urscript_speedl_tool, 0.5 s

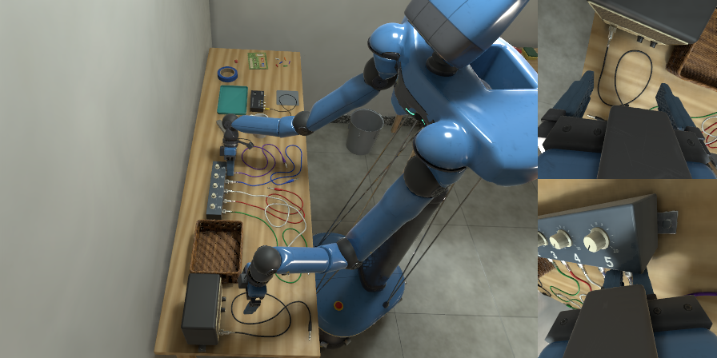R -105 1341 1097, 0 89 -46, 1 46 89, 18. L -11 1165 467, -23 97 -4, -15 0 99, 94. Base. Camera 1373, 4 78 62, 100 -5 0

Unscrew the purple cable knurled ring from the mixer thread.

speedl(in_tool([-0.001, -0.005, 0.001, -0.45, 0.00, -0.01]), a=5) # right
rq_move(255) # right
speedl(in_tool([0.000, 0.000, 0.000, 0.00, 0.00, 0.00]), a=5) # left
rq_move(0) # left
set_base([0.000, 0.000, 0.000])
